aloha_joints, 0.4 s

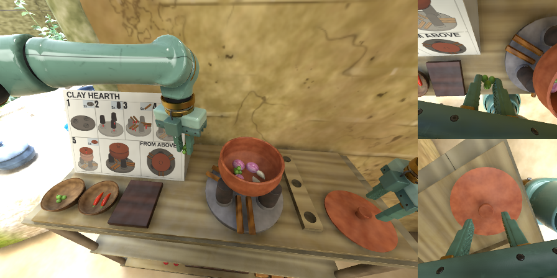R joints 119 87 -109 121 -124 106 -74, 399 -414 903, 1 0 -100, -96 26 -1, 48. L joints 123 28 -99 104 141 -106 92, 472 95 997, -1 1 -100, -27 -96 -1, 20. Torso joints 239. Base. Head 5 41. Camera 193 7 1281, 75 6 -66, 8 -100 0
[2.146, 0.489, -1.728, 1.823, 2.467, -1.844, 1.613, 0.18, 2.083, 1.518, -1.896, 2.116, -2.160, 1.850, -1.293, 0.43, 0.239, 0.000, 0.000, 0.000, 0.082, 0.720]

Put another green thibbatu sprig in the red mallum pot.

[2.154, 0.103, -1.695, 1.441, 2.542, -1.878, 1.560, 0.14, 2.082, 1.519, -1.896, 2.115, -2.158, 1.849, -1.294, 0.43, 0.239, 0.000, 0.000, 0.000, 0.082, 0.721]
